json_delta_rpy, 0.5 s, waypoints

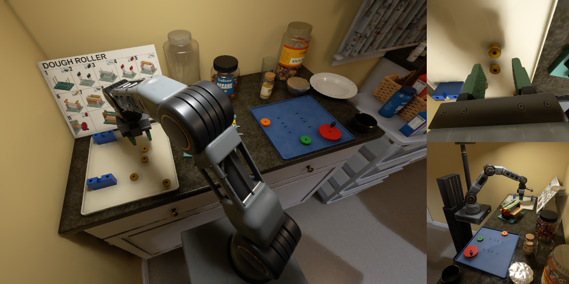R 511 254 86, 0 0 -100, 9 -100 0, 45. Base. Camera 12 142 602, 59 -20 -78, -32 -95 0

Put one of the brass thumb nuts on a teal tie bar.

{"arm": {"position": {"x": 0.6, "y": 6.1, "z": -66.1}, "rotation": {"roll": 0.0, "pitch": 0.0, "yaw": -1.5}}, "base": {"forward": 0.1, "left": 0.0, "turn_left": 0.0}}
